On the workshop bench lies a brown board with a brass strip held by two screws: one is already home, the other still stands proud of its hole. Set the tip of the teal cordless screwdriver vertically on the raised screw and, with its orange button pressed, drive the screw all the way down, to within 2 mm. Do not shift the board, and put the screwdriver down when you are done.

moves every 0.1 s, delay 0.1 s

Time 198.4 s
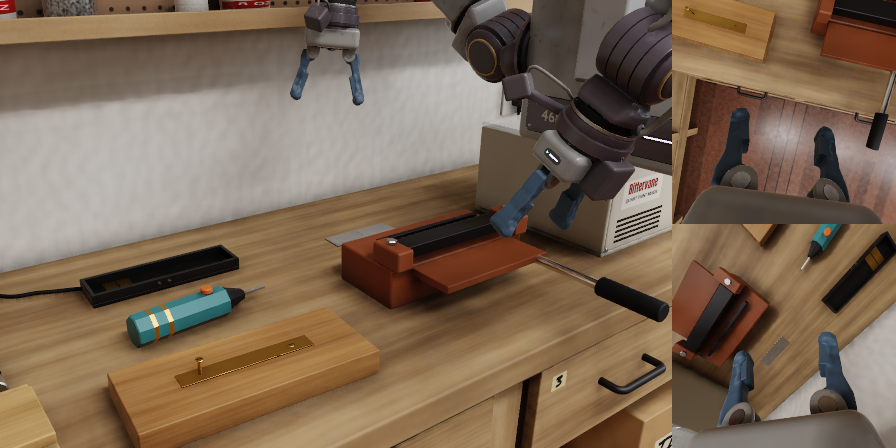C523 R497548481491599487400491499072e522490539 L549562400466590528582513556072e622489371

hold
B504503500
B515511500
B526519500
B532523500
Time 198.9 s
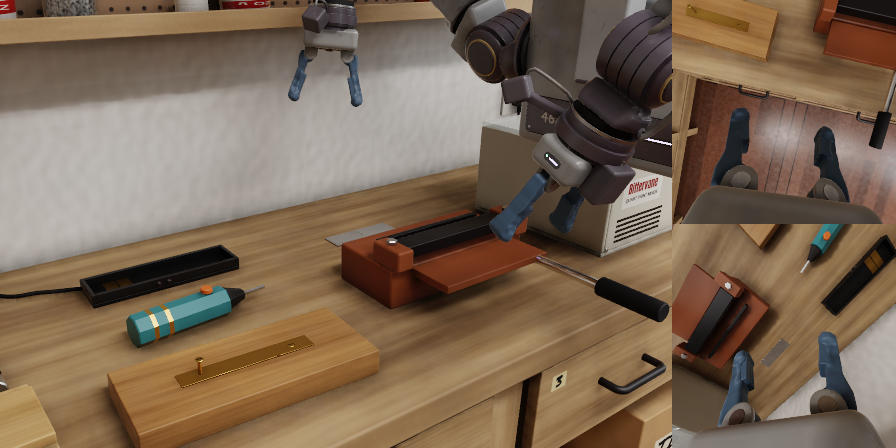C523 R496548477491599487400491499072e522490537 L547562396466590528582513556072e621489368

B528520500
B516511500
hold
hold
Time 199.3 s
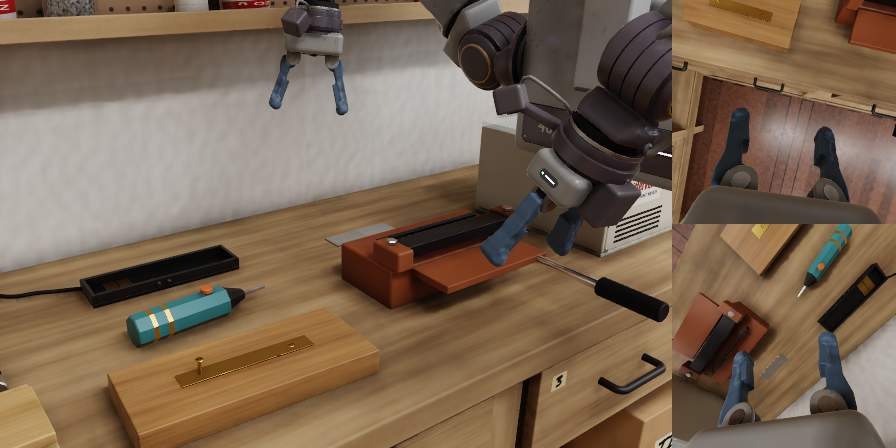C523 R491548464491599487400491499072e517490524 L543562383466590528582513556072e617489355

hold
hold
hold
R499501499500502500500
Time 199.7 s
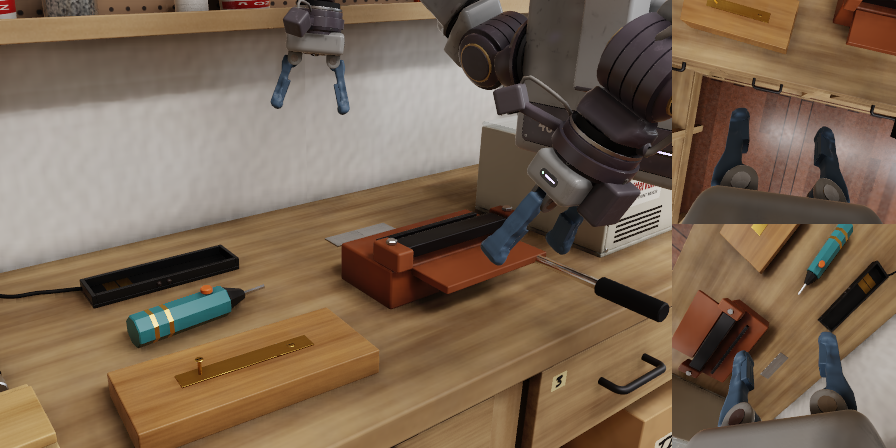C523 R492548465491599487400491499072e517490524 L543562384466590528582513556072e617489355

R496503498500505499500
R491507494501511498500
R485512490502515497500
R477519484502518497500
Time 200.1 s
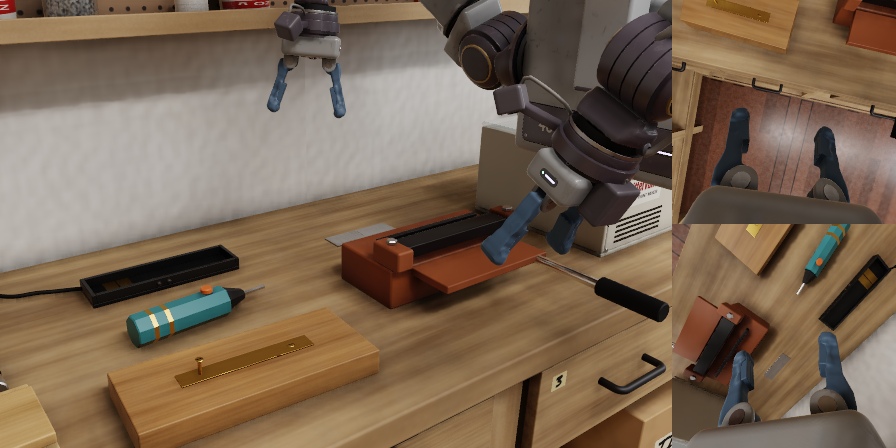C523 R490549464492599489401492507072e516490523 L543562384466590528582513556072e617489355

R470525479502520497500
R464531475501520497500
R460534473501520498500
R458537472501519498500
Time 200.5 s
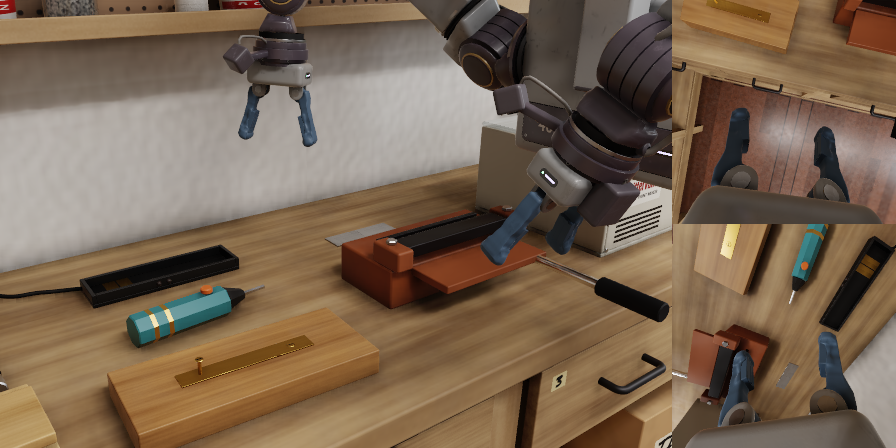C523 R480558457494600493404496529072e511490511 L543562384466590528582513556072e617489355

R458538471501518498500
R458540471501518498500
R459541471501518498500
R460542472502518498500
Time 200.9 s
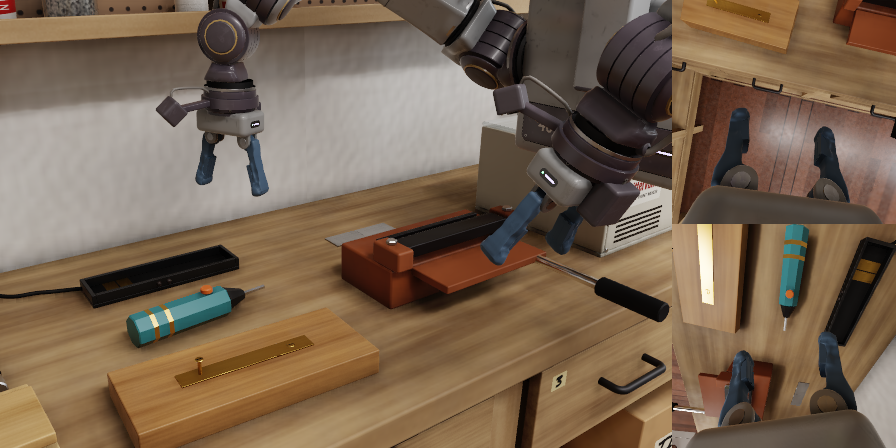C523 R465571447496600496413499549072e504497493 L543562384466590528582513556072e617489355

R462543474502519498500
R467543477502519499500
R472542481501518499500
R481534486500514499500
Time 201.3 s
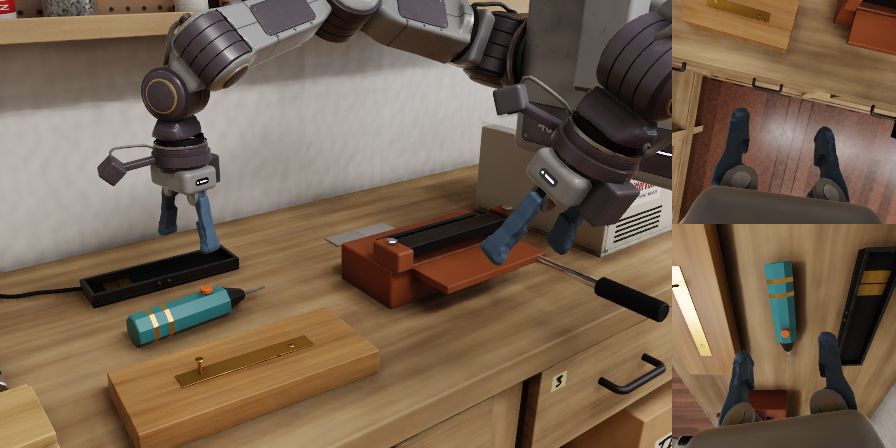C523 R453586438500600500426500568072e502513472 L543562384466590528582513556072e617489355

R487525490500509500500
R493514494
R496506497500502501500
hold
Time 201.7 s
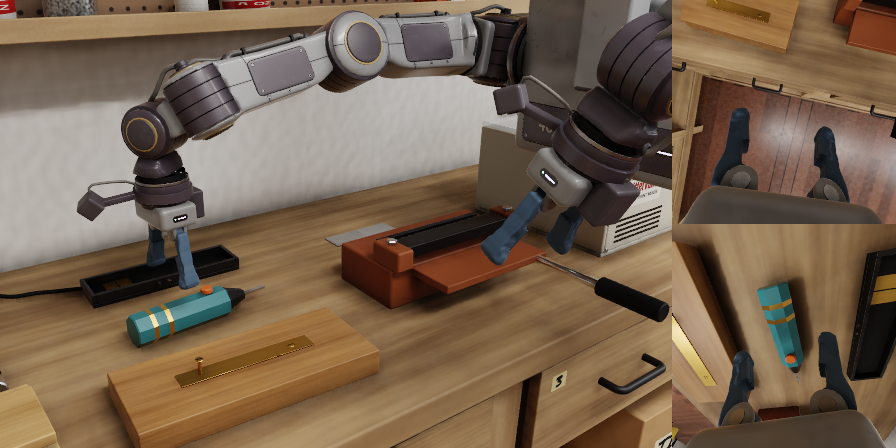C523 R449594435501600500434500575072e504528462 L543562384466590528582513556072e617489355

R499500499
hold
R500501500
R501506501
R502514501
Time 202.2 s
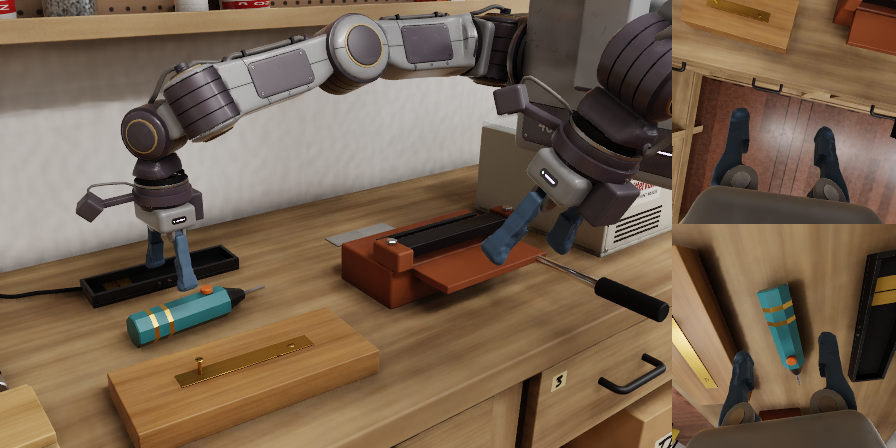C523 R449594435500600500434500576072e504529461 L543562384466590528582513556072e617489355

R503526502500501500500
R503535503
R503537503500502500500
R503533502500501500460
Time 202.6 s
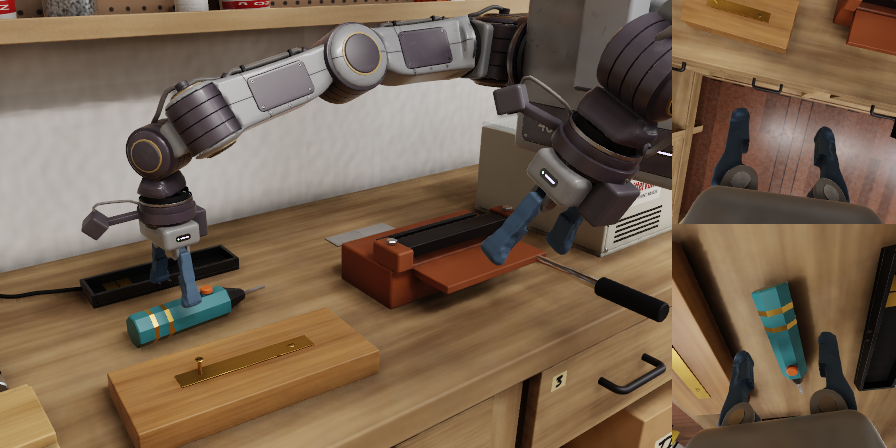C523 R450602435500600500435500576072e504533462 L543562384466590528582513556072e617489355

R502524501500501500460
R501516500500500500460
R500508500500500500463
hold
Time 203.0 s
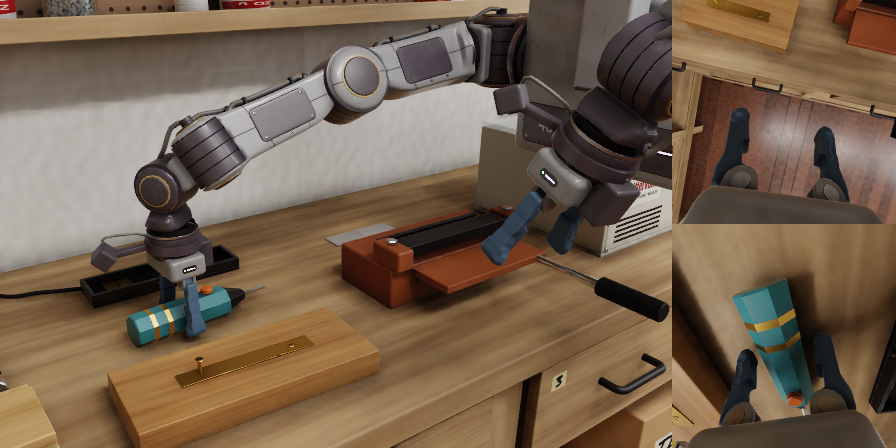C523 R451611436500600500436500577059e504539462 L543562384466590528582513556072e617489355

hold
hold
hold
hold
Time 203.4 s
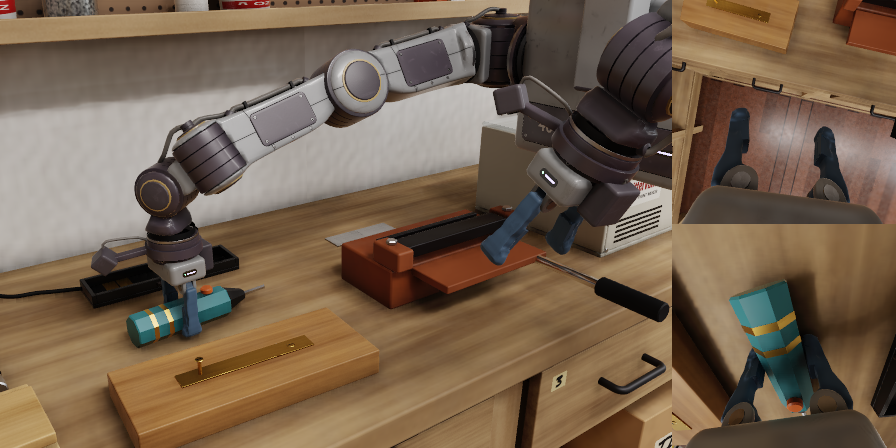C523 R451612436500600500436500577039e504540462 L543562384466590528582513556072e617489355

hold
R500497499499500501500 L499500500501499501500
R500492499498499501500 L498500501502498502500
R500482497495499503500 L495501501504497504500
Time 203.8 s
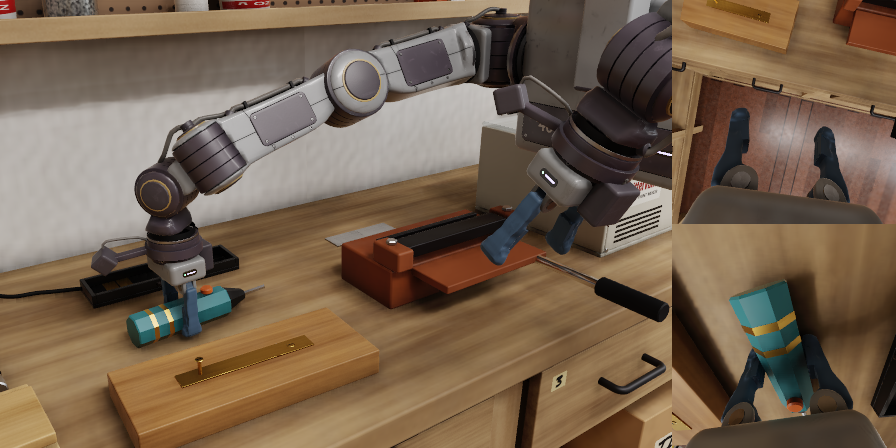C523 R451612436500600500436500577039e504539462 L543562384466590528582513556072e617489355

R500471494492497505500 L491501502505496506500
R501459489488495508500 L486502503507494508500
R502452483484493510500 L481503504508492509500
R503450478482493512500 L476505505509492509500
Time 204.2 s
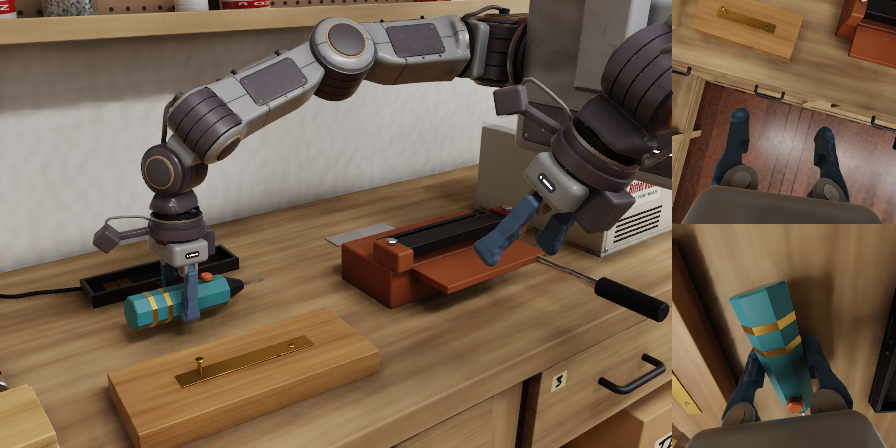C523 R451604434495599491434503575038e500529470 L541563385459586531578515561072e618492353

R503452474481493512500 L471506506510492510500
R503456471481493512500 L466507507510492510500
R503459470481493512500 L461508508510491511500
R503463468481493512500 L458508508510491511500
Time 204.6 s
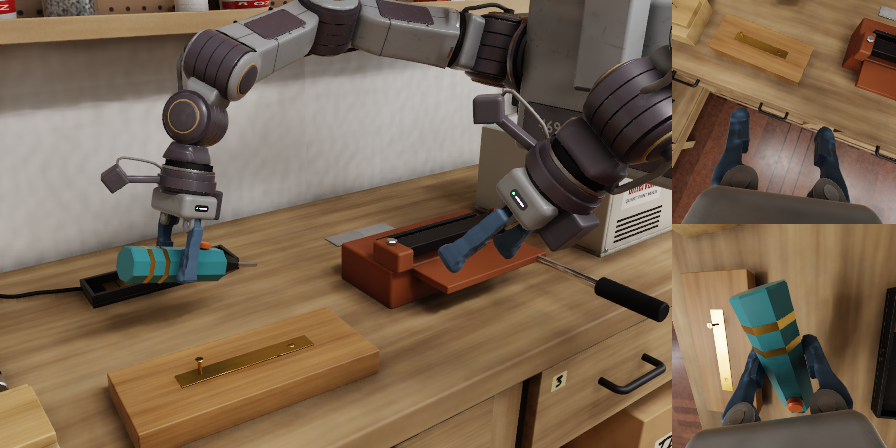C523 R452588426482594469427508568039e496519486 L531565387447577536570516569072e613497350

R503466468481494511500 L456509509509491511500
R503469467481493511500 L454509508509491510500
R503471466481493511500 L453510509509492510500
R504475467481493512500 L453510509509492510500
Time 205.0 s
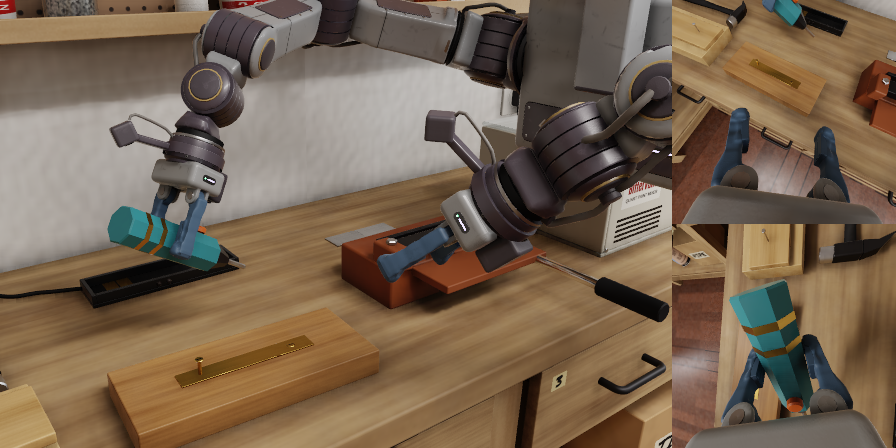C523 R453577416474583450421512560039e496517493 L518567389436567537562516577072e603504349

R504478468481493512500 L454510509509492511500
R505481470481493512500 L454509509509491511500
R506482471481493512500 L454509509510491511500
R506485474481493512500 L456509508510491511500
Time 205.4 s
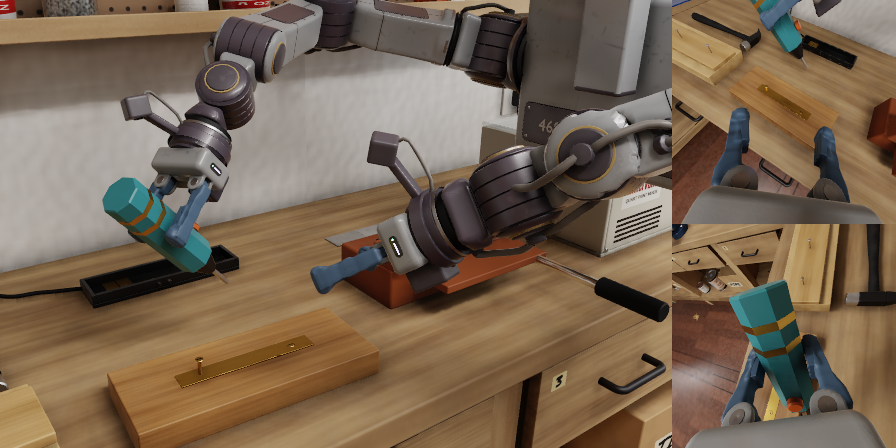C523 R455567403468563429414512549039e495519496 L500571392424553537551514585072e592513351

R507488477481493512500 L458508508510491511500
R508491481481493512500 L462508507509491511500
R509494486481493512500 L465506506509491511500
R509497491481493512500 L471506505509491511500
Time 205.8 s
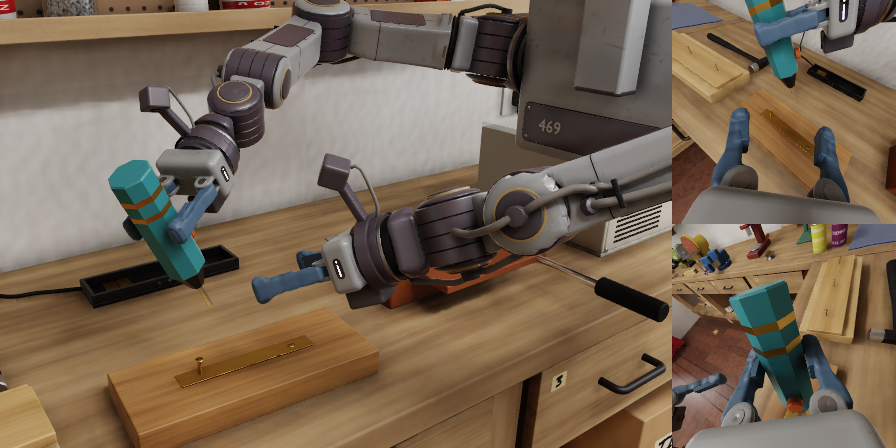C523 R457562395467540415409510539039e494525498 L485574395414539534540509591072e582524355

R510499495481493512500 L476504504510492510500
R510501500482494511500 L482503503509493509500
R511502504483494510500 L486502502507493508500
R509502506487495509500 L491501501505495507500
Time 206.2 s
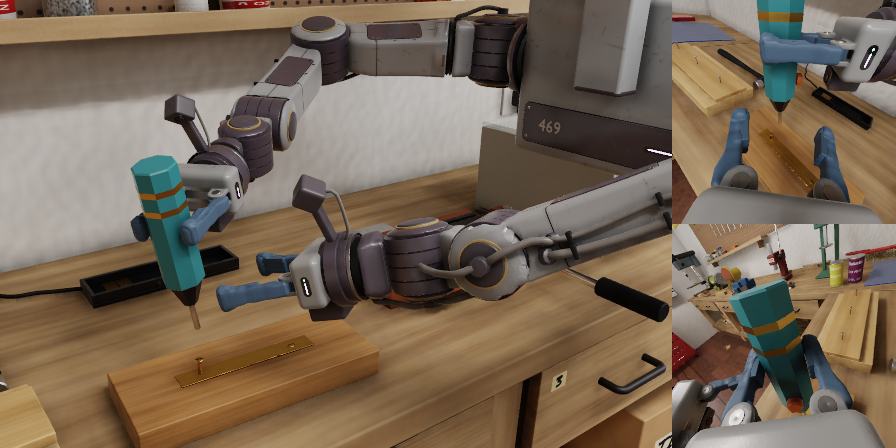C523 R460561393470519406405505531039e494533500 L477576396408527529532504595072e577534359

R506502506490496507500 L495500501504496505500
R503501503
hold
R501500500499500500500 L499500500
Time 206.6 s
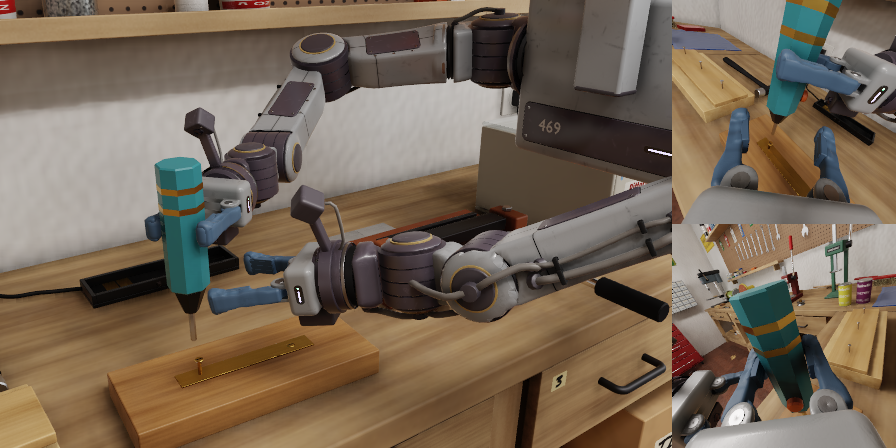C523 R463562395475501403403500525039e495539501 L474576396405518525525500597072e576538361

hold
hold
R500503500 L495501501500500500494
R500507500 L489502502
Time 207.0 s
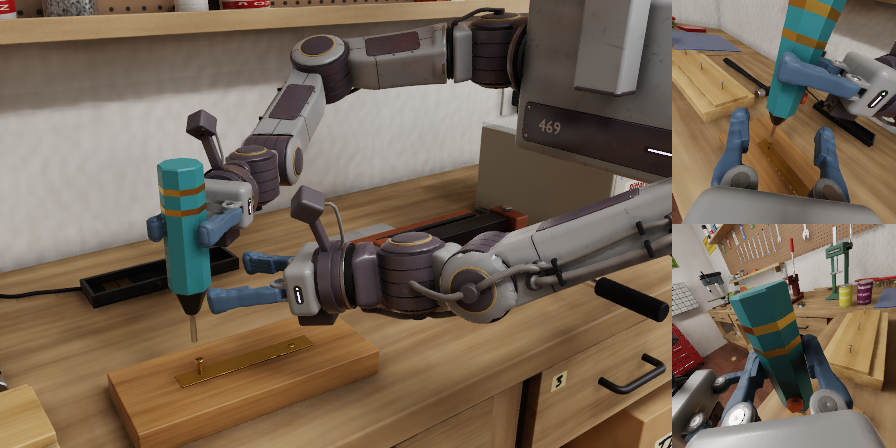C523 R463562395475500403403500525039e495539501 L474576397405517525525500597072e576538361

R501511499501500499500 L481504505
R501513500 L475505506
R501511500 L474505507500500500492
R500508500 L476504506
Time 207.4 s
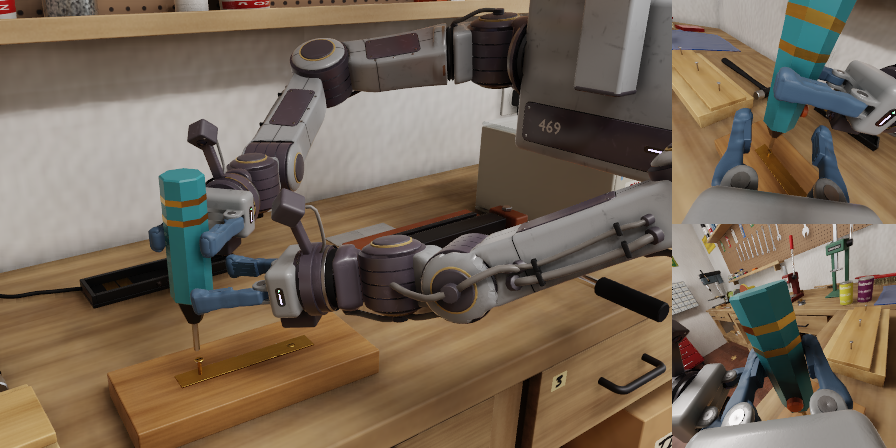C523 R464566395475501403403501525039e495541500 L469577398405517525526500597066e572541366

R499504500 L482503505
R499503500 L488502503
R500502500
hold
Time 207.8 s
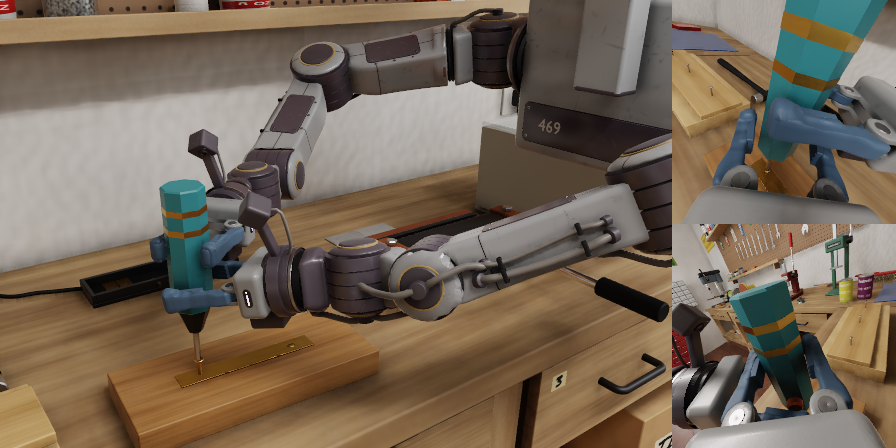C523 R464568395475501403403501525039e495542499 L462578399405518525526500597058e568544373

hold
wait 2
L500500500500500500482
hold
hold
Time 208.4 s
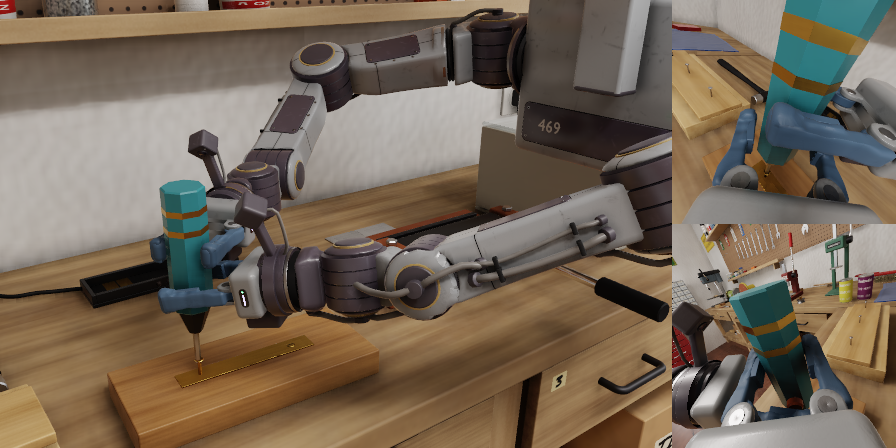C523 R464568395475501403403501525039e495542500 L461578400405517525526500597058e568544374

hold
hold
hold
hold
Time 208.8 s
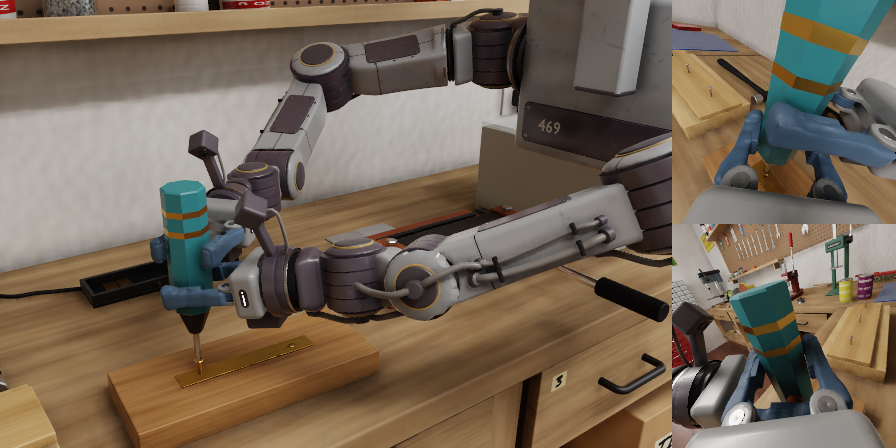C523 R464568395475501403403501525039e495542499 L461579400405518525526500597044e568544374

hold
L500500500500500500495
R500502500 L500501500
R500503500 L500502500
R500504500 L500503500
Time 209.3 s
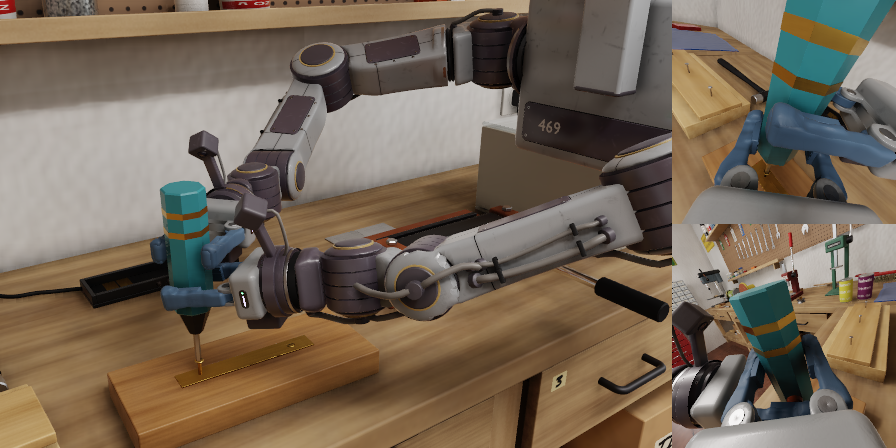C523 R464568395475501403403501525039e495542499 L461579400405518525526500597043e568544374

R500504500 L500503500
R500504500 L500504500
R500504500 L500504500
R500504500 L500504500
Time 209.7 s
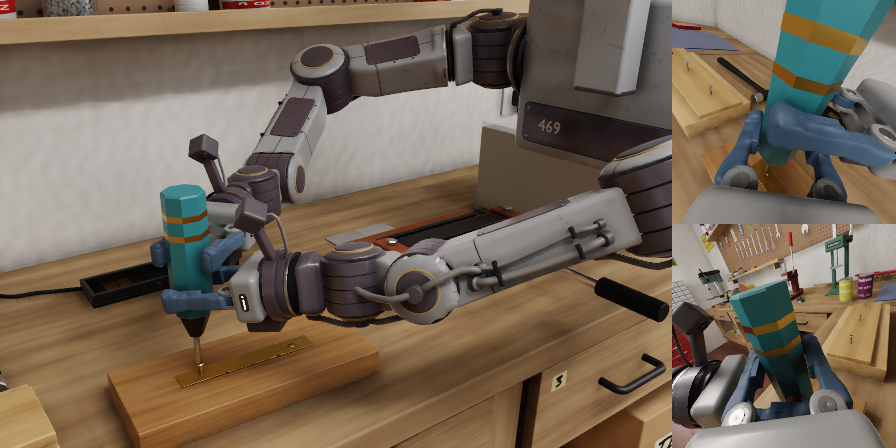C523 R464569395475501403403501525039e495543499 L461580400405518525526500597043e568545374

R500504500 L500504500
R500504500 L500504500
R501505500 L500504500
R501505500 L500504500
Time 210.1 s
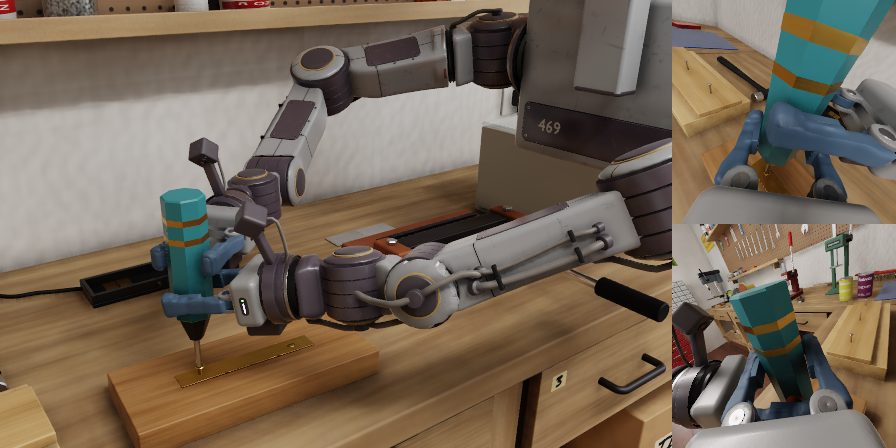C523 R463570395474501403403501526039e495543499 L461581400405518525526499597043e568546375

R501505500 L500504500
R500505500 L500505500
R500505500 L500505500
R501505500 L500505500
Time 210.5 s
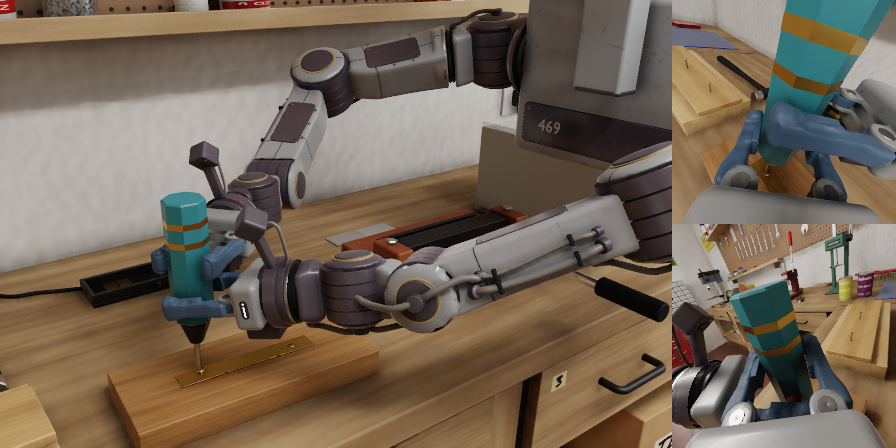C523 R463571395474500403403501526039e495544499 L461582399405517525526499597043e568547375

R501505500 L500505500
R501506500 L500505500
L500505500
R501506500 L500505500499500500500
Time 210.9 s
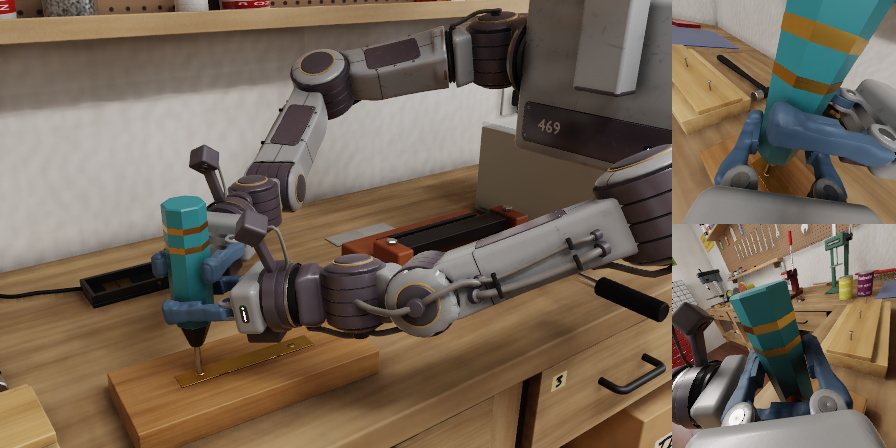C523 R463572395474500403403501526039e495545498 L461583399405517525526499597043e568548376

L500505500
hold
hold
hold
L501500500500500500500
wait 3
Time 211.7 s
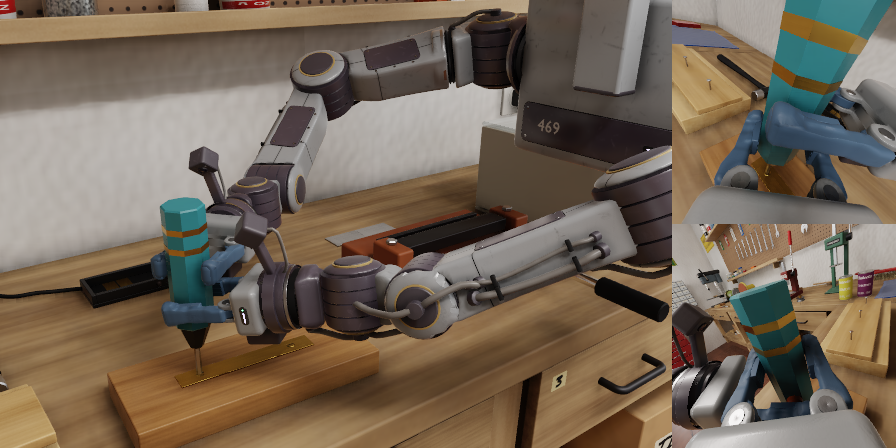C523 R463572394474500403403501526039e496545498 L461583399405517525525499597043e568548376

L501500500500500500511
hold
hold
L500501500
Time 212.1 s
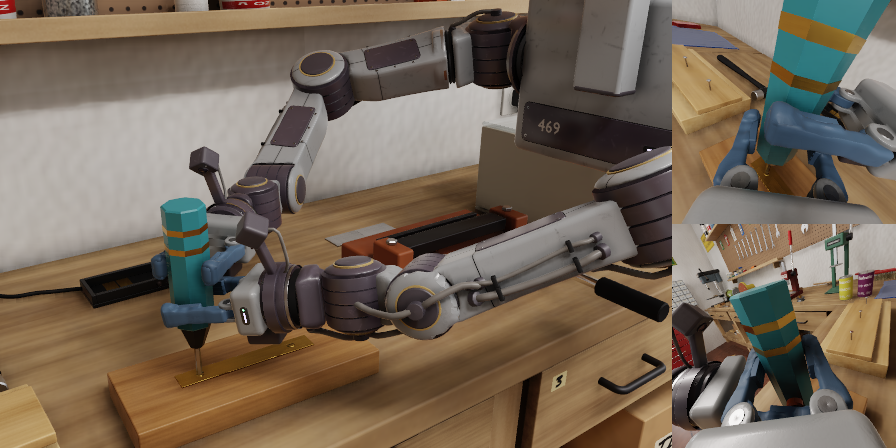C523 R463572394474500403403501526039e496545498 L461583399405517525525499597054e568548376

R501504501 L502501500500500499518
R501502501 L507502499
R500498500502500499500 L515501496499500499500
R498493498504501497500 L526497493499500499500
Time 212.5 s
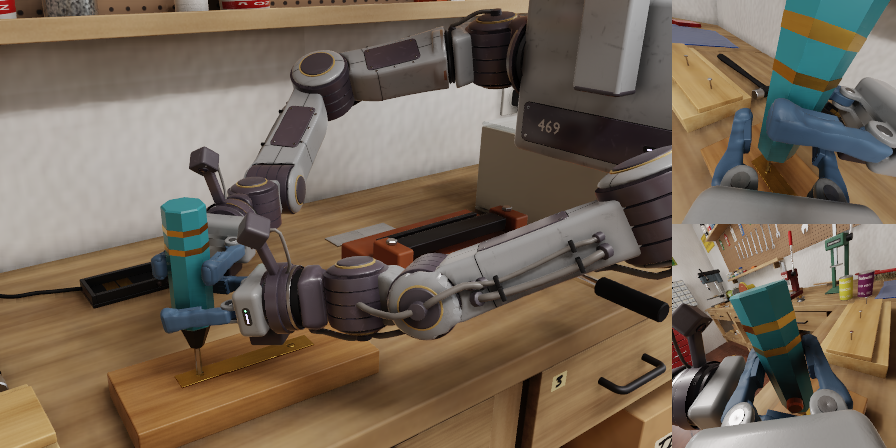C523 R463572394475500403403501525039e496545498 L462583399405518525525499597070e568548375

R495488496508503495500 L532492491498501496500
R491483494511504492500 L535487490497501491500
R489484495515505490500 L533484490496501486500
R488487499517506489500 L532482491495500482500
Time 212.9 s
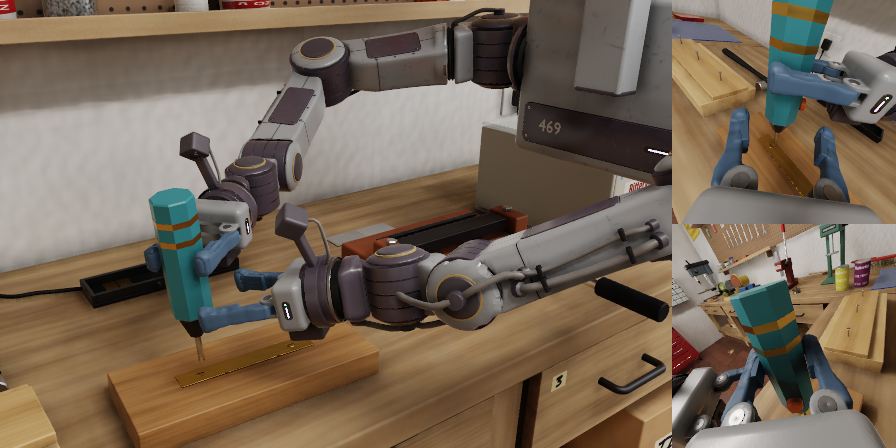C523 R462569393472512405404505529039e495540498 L473581396406524525526500597072e574541364

R489491504519507488500 L530481492494500479500
R490494509519507488500 L528480492494500479500
R491498514519507488500 L525482493494500480500
R491502519519507488500 L519486494496500484500
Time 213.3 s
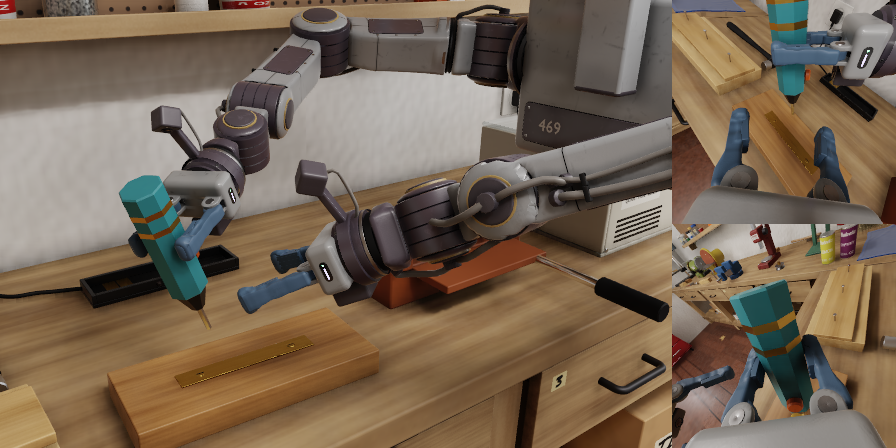C523 R458566394468536412408510538039e494529498 L483574394414546523526500597072e580525357

R492506523519507488500 L513491496497500489500
R492509526520507487500 L507495498
R493512528520507487500
R494516531519507487500
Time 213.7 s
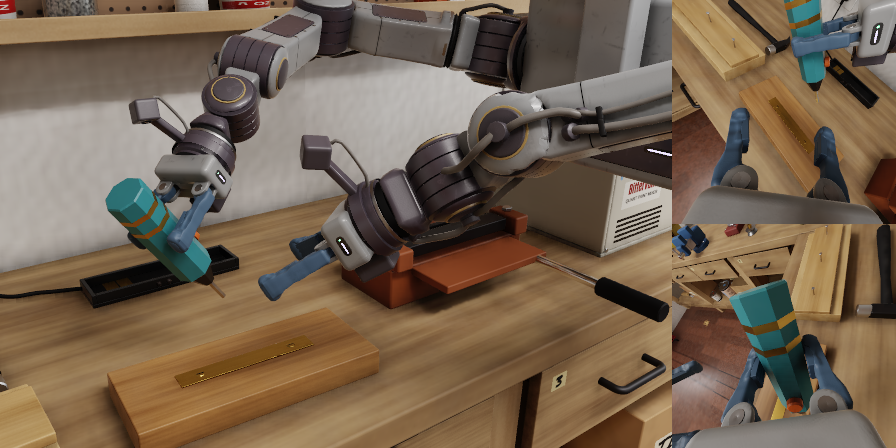C523 R455569402469560426413513548039e495521497 L488571393420557521525500597072e582516357

R495520533519507488500
R495524534519507488500
R496526534519507488500
R496530534519507487500
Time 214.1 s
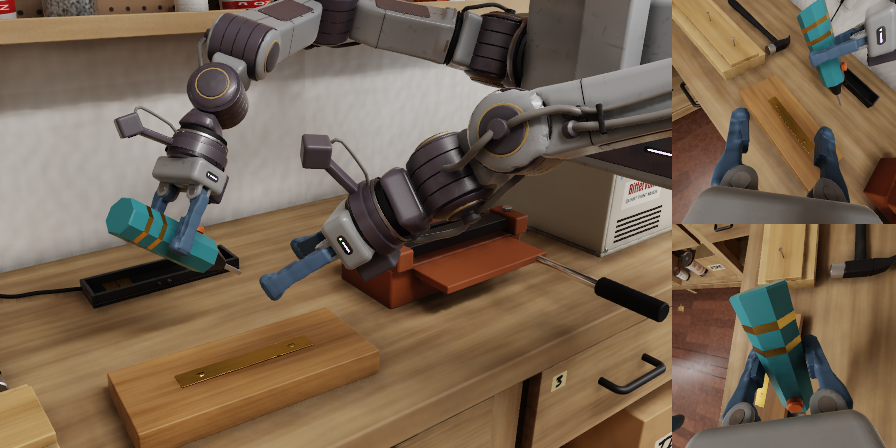C523 R453575414473579445420513558039e496517495 L488571393421557521525500597072e582516357

R497533534520507487500
R497537533520506487500
R497540530520506487500
R497543528519506487500
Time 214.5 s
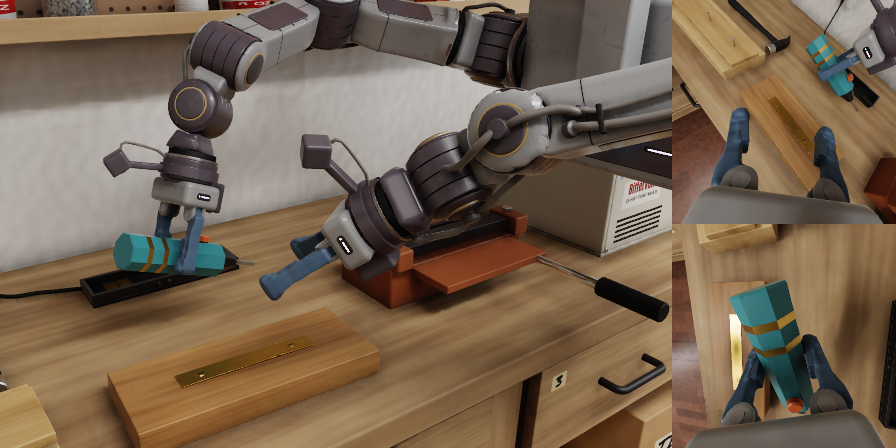C523 R452585424481591464426511566039e496518489 L488571393421557521525500597072e582516357

R498545525519507488500
R498547522518507488500
R498544516516506490500
R498535509512504493500
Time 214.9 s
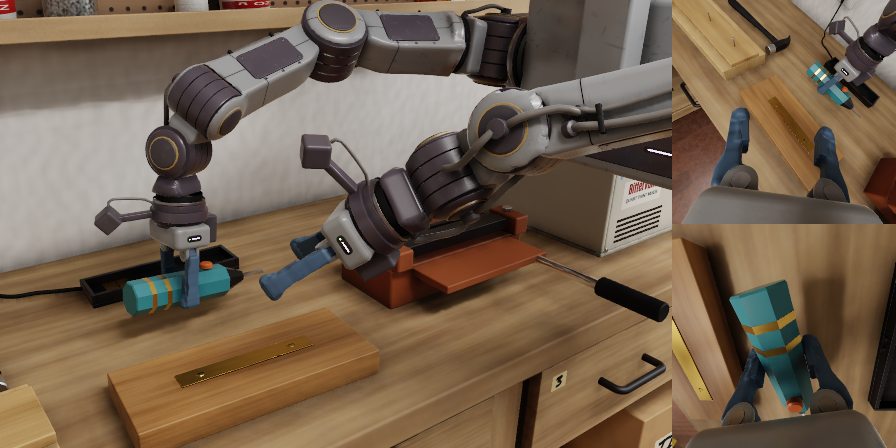C523 R451603434496599489434505575039e498526474 L488571393421557521525500597072e582516357

R498524503508502496500
R499514501505500498500
R499508500 L499500500
hold
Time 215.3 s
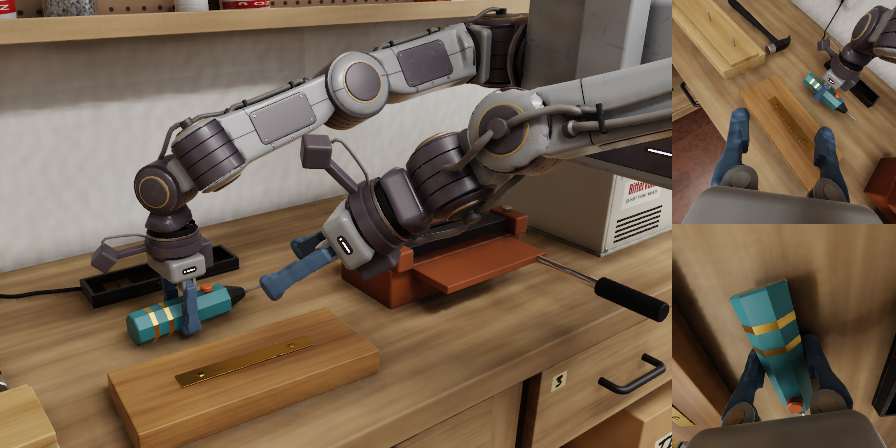C523 R451611436501600499436501577039e504540462 L488571393421557521525500597072e582516357

hold
hold
R501502500500500500510
R501502500500500500507
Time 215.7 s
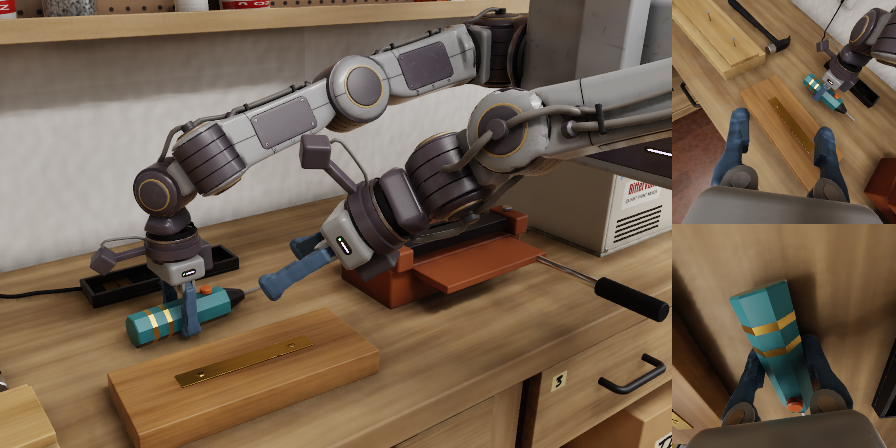C523 R450612436501600499436501577039e505541461 L488571392421557521525500597072e582516357

hold
R500500500
R500499500500500500525
R500494500
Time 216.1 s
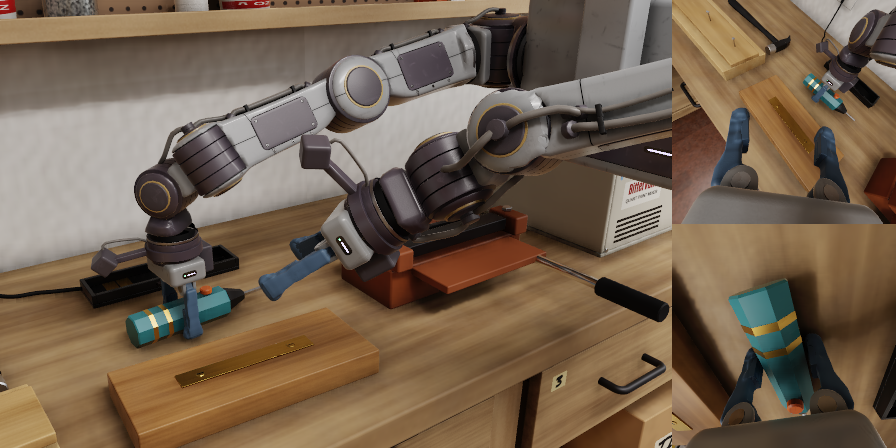C523 R451612436501600499436501577046e505541461 L488571392421557521525500597072e582516357

R500487500
R500477501498500502500
R503469504498501504500
R509468507497500507500
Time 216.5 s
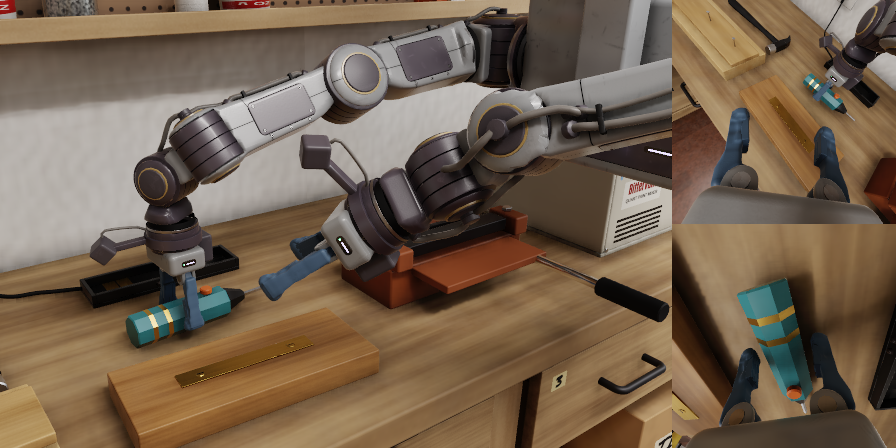C523 R450607436499600498436501577062e504538462 L488571392421557521525500597072e582516357

R512468507495499511500e475458568
R513467506493498515500e479466577
R514466506490499518500
R516469506490500518500
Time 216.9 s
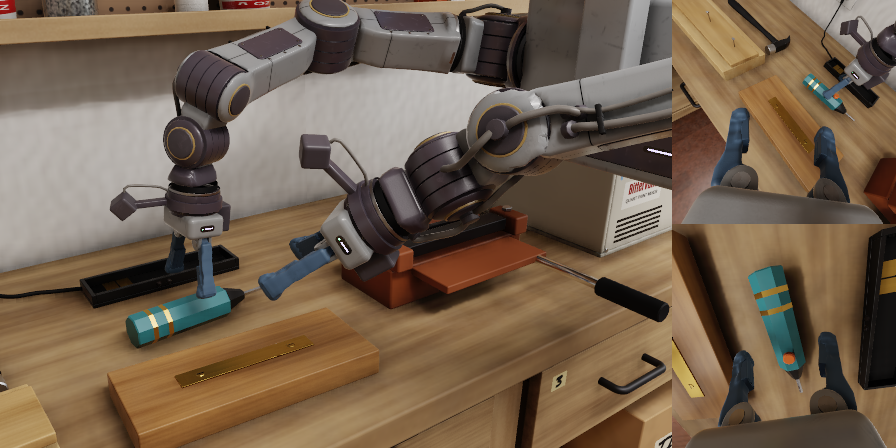C523 R454598438489599493436498577072e496525480 L488571393421557521526500597072e582516357

R514475506491500516500
R511483505493500511500
R506491502496500506500
hold
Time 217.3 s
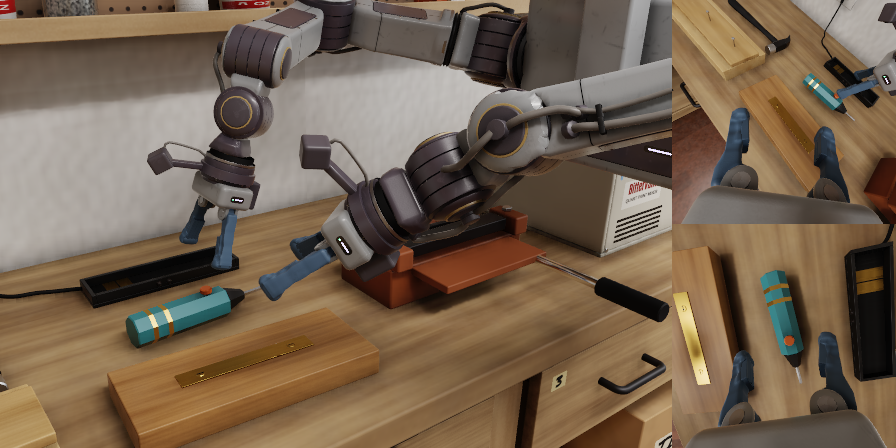C523 R459589440469593482437494577072e495520499 L488571392421557521525500597072e582516357

hold
hold
hold
hold
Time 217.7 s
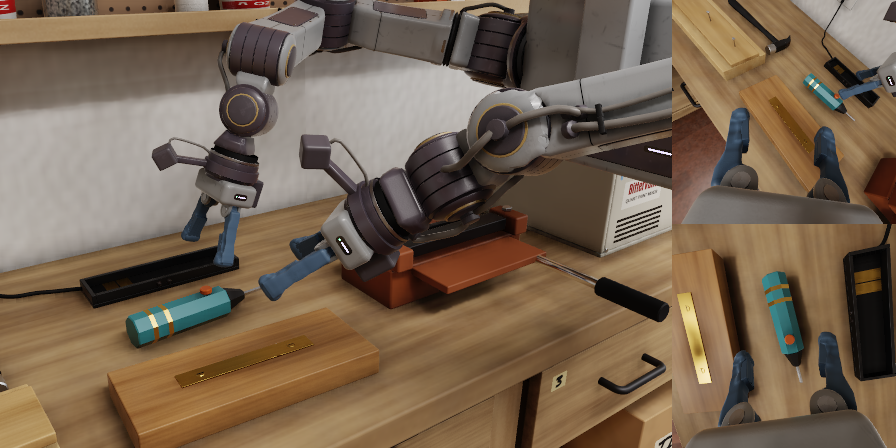C523 R459588440468593482437494577072e495520501 L488571392421557521525500597072e582516357

hold
hold
hold
hold
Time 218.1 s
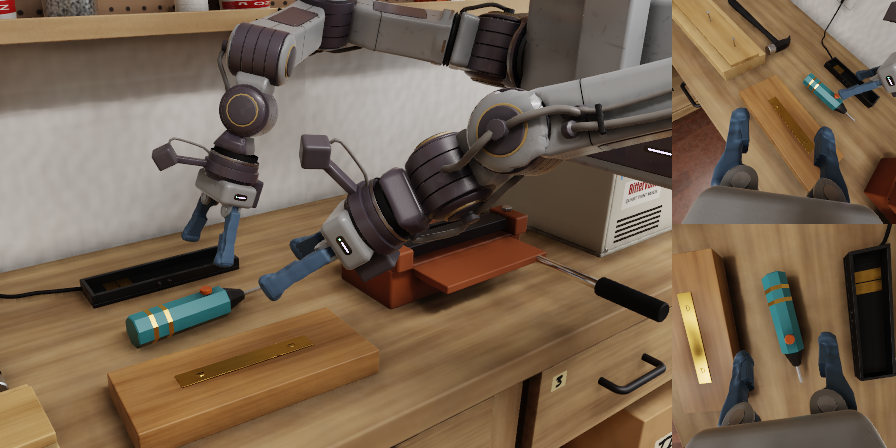C523 R459588440468593482437494577072e495520501 L488571392421557521525500597072e582516357

done
